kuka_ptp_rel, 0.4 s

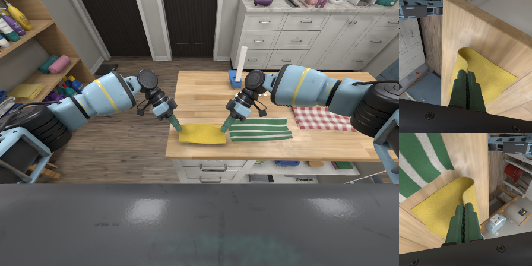R joints 101 30 -105 74 132 -72 -50, 478 -101 909, -41 50 -76, -88 1 48, 2. L joints 87 28 -80 73 113 -83 -43, 482 85 911, -41 -50 -76, 88 0 -48, 2. Torso joints 471. Base. Head 0 56. Camera 141 0 1378, 56 0 -83, 0 -100 0

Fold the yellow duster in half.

R: PTP_REL {A1 -3.36, A2 -6.49, A3 0.81, A4 -14.55, A5 3.95, A6 -9.03, A7 -4.02}
R: GRIP(0.0)
L: PTP_REL {A1 -0.24, A2 -6.80, A3 -0.64, A4 -15.54, A5 4.03, A6 -6.99, A7 -5.67}
L: GRIP(0.0)
